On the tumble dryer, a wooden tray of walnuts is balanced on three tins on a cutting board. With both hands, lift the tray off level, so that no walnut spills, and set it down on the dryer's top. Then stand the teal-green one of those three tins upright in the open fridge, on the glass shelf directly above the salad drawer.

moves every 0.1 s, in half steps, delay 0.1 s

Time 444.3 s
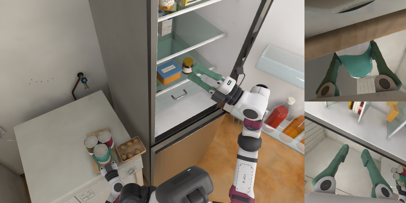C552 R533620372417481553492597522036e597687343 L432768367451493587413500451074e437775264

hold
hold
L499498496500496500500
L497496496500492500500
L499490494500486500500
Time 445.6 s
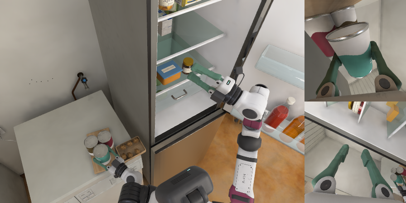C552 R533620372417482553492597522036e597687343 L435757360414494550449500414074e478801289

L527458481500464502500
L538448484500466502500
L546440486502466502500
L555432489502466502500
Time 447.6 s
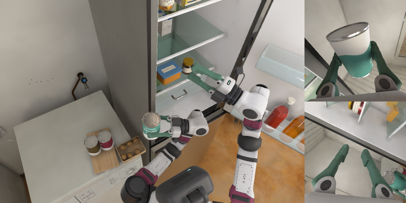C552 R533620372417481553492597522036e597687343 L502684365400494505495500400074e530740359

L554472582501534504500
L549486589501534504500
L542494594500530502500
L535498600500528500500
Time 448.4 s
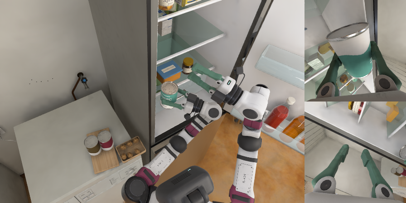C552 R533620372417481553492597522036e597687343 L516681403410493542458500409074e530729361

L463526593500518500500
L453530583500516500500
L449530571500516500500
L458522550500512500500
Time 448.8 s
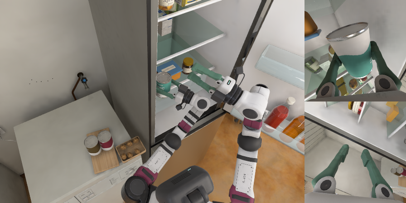C552 R533620372417482553492597522036e597687343 L508687422416493554446500416074e523734366

L470514529
L486506513502502500500
L494500503
hold
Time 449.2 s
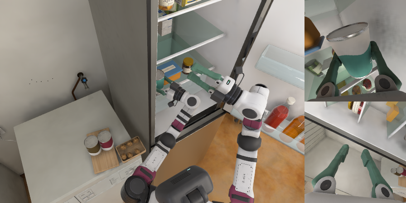C552 R533620372417481553492597522036e597687343 L503690428418493557443500418074e520737367

hold
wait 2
R499498496
R501498494 L499496496
hold
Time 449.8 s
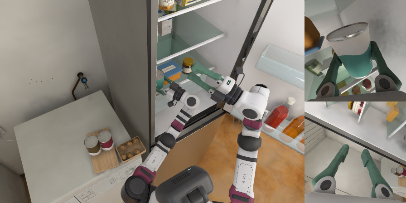C552 R533620372417481553492597522036e597687342 L503690428418493557443500418074e520737367

hold
hold
L495502505500502500500
L488506514500506502500
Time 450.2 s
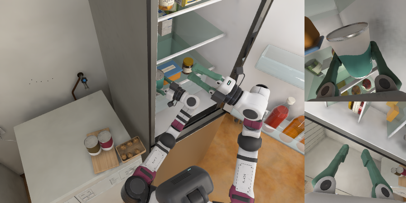C552 R533620371417481553492597522036e597687342 L503690429419493558442500418074e519737367

L478514526500510502500
L471522533500514500500
L473524531500516500500
L478526526500518500500
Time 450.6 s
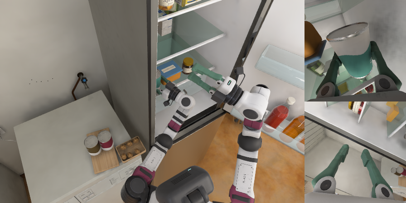C552 R533620372417482553492597522036e597687342 L497695436425493566434500425074e514744369

L487524518500518500500
L496522511500516500500
L499516504500510500500
L500510500500506500514
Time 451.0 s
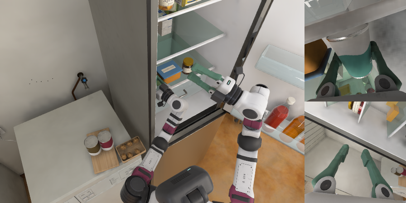C552 R533620371417482552492597522036e597687342 L495700439433493574426500432074e511751368

L500504498500504500500
hold
hold
hold
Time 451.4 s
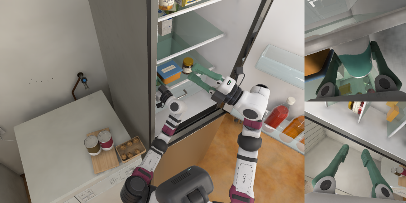C552 R533620371417481552492597522036e597687342 L495701439434493575425500434087e511752367

hold
hold
L500500500
hold
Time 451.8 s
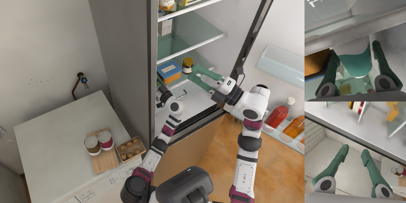C552 R533620371417481553492597522036e597687342 L495701439434493575425500434088e511752367

hold
hold
hold
R498500502 L500502502
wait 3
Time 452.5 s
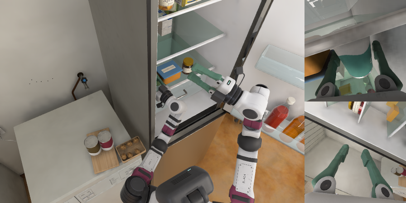C552 R533620372417481553492597522036e597687343 L495701439434493575425500434088e511752367

L510500488500504500500
L522500474500508500500
L532500460502510500500
L540500449502508500500
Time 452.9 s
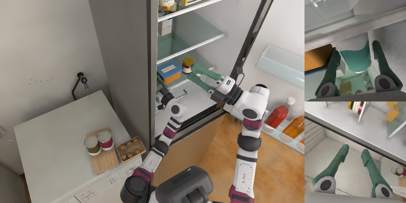C552 R533620372417481552492597522036e597687343 L501702432439492579421500439088e514755364

L546500446500500500500
L548502447500490500500
L549502455500482500500
L549502465500478500500
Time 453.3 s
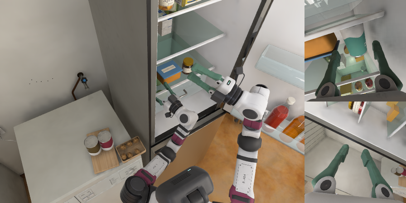C552 R533620371417481553492597522036e597687343 L511702422433493573426500432088e524756357

L539500479500482500500
L524500488500488500500
L511500494500494500500
hold
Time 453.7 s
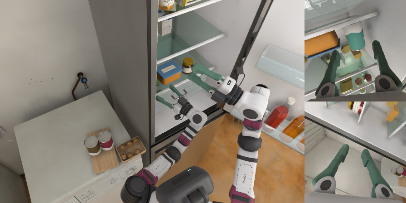C552 R533620371417481553492597522036e597687343 L516702419427492568432500427088e528752356

hold
L500498500
hold
hold
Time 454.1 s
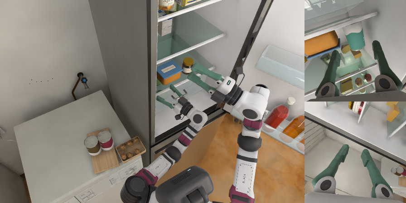C552 R533620371417481553492597522036e597687343 L516702419427492568432500427088e528752356

hold
hold
hold
hold
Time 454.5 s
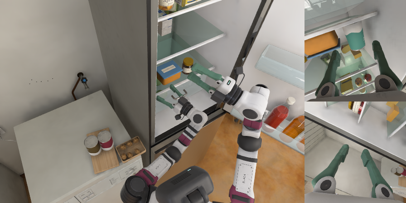C552 R533620371417481552492597522036e597687343 L516702419427492568432500427088e528752356

done
